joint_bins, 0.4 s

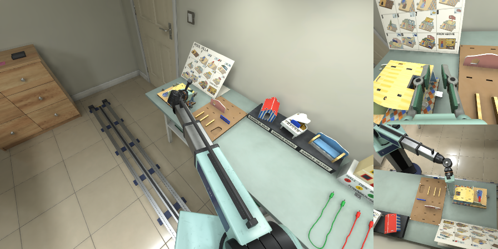R joints -27 84 133 133 -63 -54 -95, 878 243 122, 82 -39 -42, -47 -88 -10, 24. Torso joints 618. Base. Camera 31 180 789, 64 8 -77, 13 -99 0

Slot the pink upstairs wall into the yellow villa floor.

146 117 111 111 87 199 141 65 128 128 128 128
